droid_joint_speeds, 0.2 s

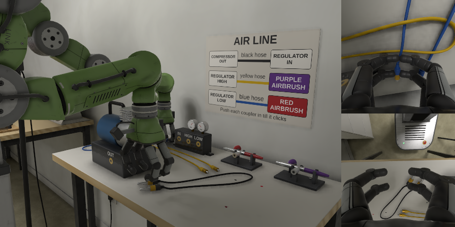R joints 0 -57 32 125 136 126 45, 213 -199 77, 0 0 -100, 0 100 0, 40, tips 18 -28 130, 18 28 131, -18 28 131, -18 -28 131. L joints -5 26 20 37 31 -100 -69, 597 151 0, -1 0 -100, 27 96 0, 0, tips 18 9 130, 18 -5 130, -18 -12 128, -18 10 129. Torso joints 821. Base. Camera -195 -702 362, 68 70 -20, 72 -70 0

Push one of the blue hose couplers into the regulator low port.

[0.00, 0.00, 0.00, 0.00, 0.00, 0.00, 0.00, 0.68, 0.000, 0.000, 0.000, 0.000, 0.000, 0.000, 0.000, 0.000, 0.000, 0.000, 0.000, 0.000, 0.00, -0.19, 0.29, 0.15, 0.16, -0.34, 0.15, 1.00, 0.000, 0.000, 0.000, 0.000, 0.000, 0.000, 0.000, 0.000, 0.000, 0.000, 0.000, 0.000, 0.000, 0.000, 0.000, 0.00]
